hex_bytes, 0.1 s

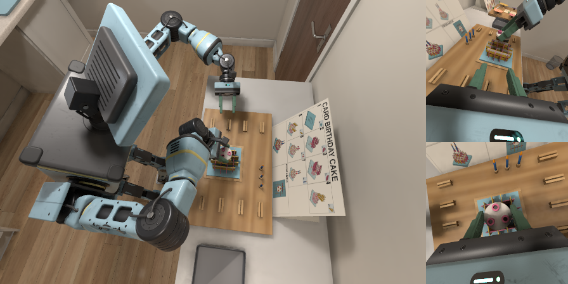R 31 767 297, 55 83 -7, -12 0 -99, 56. L 43 758 496, -1 38 -93, -100 1 1, 44. Base. Camera 898, -2 91 41, 100 3 0

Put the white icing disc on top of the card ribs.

7F180581280080080080D800800800800800800995800800800
